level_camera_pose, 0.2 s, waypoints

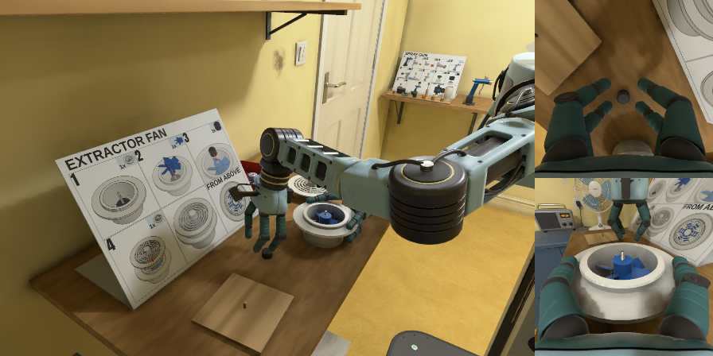R 164 477 734, -81 11 -58, -59 -1 81, 112, tips 20 -68 130, 19 70 129, -19 70 130, -19 -70 129. L -3 470 636, -17 98 -7, -38 0 92, 34, tips 19 25 131, 19 -25 131, -19 -25 131, -19 25 131. Base. Camera 520, 1 45 89, 100 -2 0
R541619434419511442441499581112t500500500i500500500m500500500r500500500 L499617409483598493462500592034t500500500i500500500m500500500r500500500 B500500500

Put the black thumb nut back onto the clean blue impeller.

R541620434420512442441499581112t498501500m500501500 L499618409482598493462500592033r500500501
